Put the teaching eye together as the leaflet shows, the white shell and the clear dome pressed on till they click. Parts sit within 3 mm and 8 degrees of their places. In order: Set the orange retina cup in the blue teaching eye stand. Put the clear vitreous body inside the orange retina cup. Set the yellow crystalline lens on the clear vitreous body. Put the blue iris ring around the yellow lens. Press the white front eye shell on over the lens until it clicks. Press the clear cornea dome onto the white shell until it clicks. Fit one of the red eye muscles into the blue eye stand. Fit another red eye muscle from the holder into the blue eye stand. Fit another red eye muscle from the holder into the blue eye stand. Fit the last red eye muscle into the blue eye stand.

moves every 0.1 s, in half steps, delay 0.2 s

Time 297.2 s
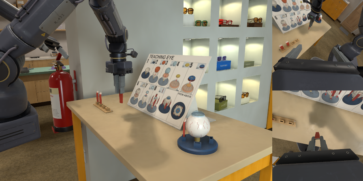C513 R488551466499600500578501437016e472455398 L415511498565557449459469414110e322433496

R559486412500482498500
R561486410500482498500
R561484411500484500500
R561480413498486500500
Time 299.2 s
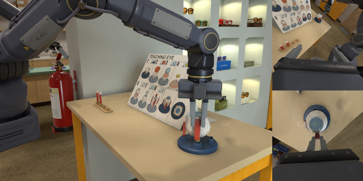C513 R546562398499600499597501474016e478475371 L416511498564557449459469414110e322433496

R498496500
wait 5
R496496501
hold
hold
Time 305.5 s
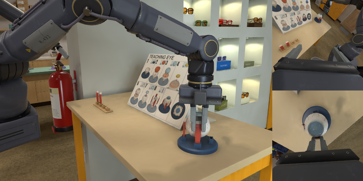C513 R547565400499600499597501475016e480477372 L416511498564557449459469414110e322433496

R498504498
R498504498
R498504498498502500500
R498504498
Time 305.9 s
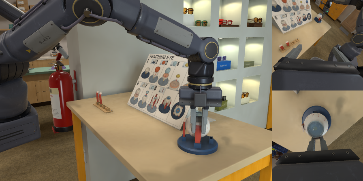C513 R547566399499600499597500475016e480478372 L416511498564557449459469414110e322433496

R498504498500500500500
R496506499
hold
R496508499
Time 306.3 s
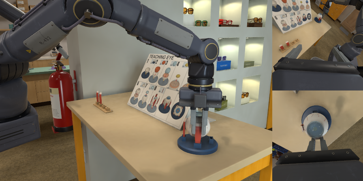C513 R547567399499600499597500475016e481478372 L415511498565557449459469414110e322433496

hold
R498506498
hold
hold
R498498498
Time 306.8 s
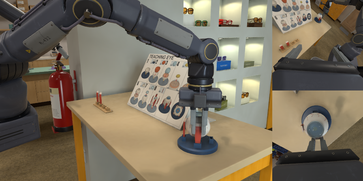C513 R547567399499600499597501475016e481478372 L415511498564557449459469414110e322433496

hold
hold
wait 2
R498498500500500500512
hold
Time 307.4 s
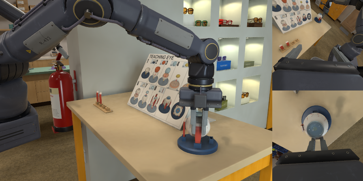C513 R547567399499600499597501475016e481478372 L416511498564557449459469414110e322433496

hold
hold
hold
hold
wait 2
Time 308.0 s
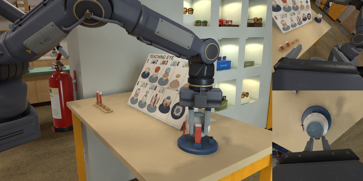C513 R547567399499600499597501475028e481478372 L416511498564557449459469414110e322433496

R498498498
hold
hold
hold
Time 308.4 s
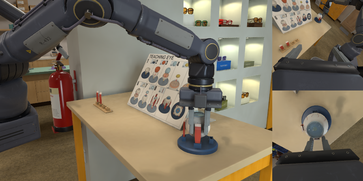C513 R547567399499600499597501475028e481478372 L416511498564557449459469414110e322433496

hold
hold
hold
hold
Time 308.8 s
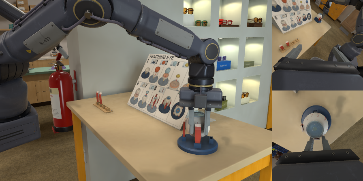C513 R547567399499600499597501475028e481478372 L416511498564557449459469414110e322433496

R498478500
R496454501
R495428507
R489416516500502500500
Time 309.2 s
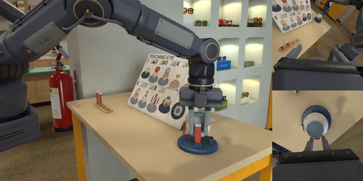C513 R547564399499600499597501475028e480476372 L416511498564557449459469414110e322433496

R475424539500508500500
R461440564500512500500
R454462582500512500500
R450482591500514500500
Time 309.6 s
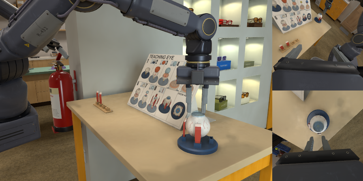C513 R543548405499600499596501471028e475466375 L416511498564557449459469414110e322433496

R448498593500516500500
R447508589500516500500
R446512591502514500500
R448514591502514498500
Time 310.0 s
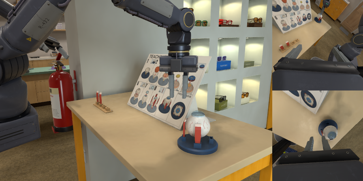C513 R533546425499600499592500461028e474462382 L416511498564557449459469414110e322433496

R445516589500516500500
R443516588500516500500
R443514588500514500500
R441514588502514500500
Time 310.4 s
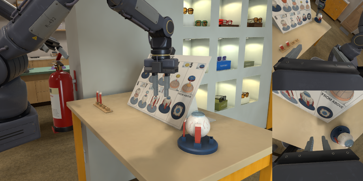C513 R521549445499600499587500451028e476461390 L416511498564557449459469414110e322433496

R440512582502516500500
R436510583500516500500
R434508581500516500500
R433506579500516498500
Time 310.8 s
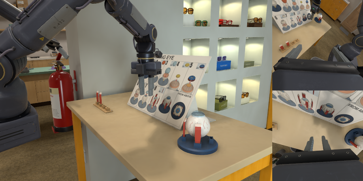C513 R509553464499600499581500441028e478462402 L416511498564557449459469414110e322433496

R429506580502516498500
R429504580502516500500
R429502576500516500500
R428500574500514500500
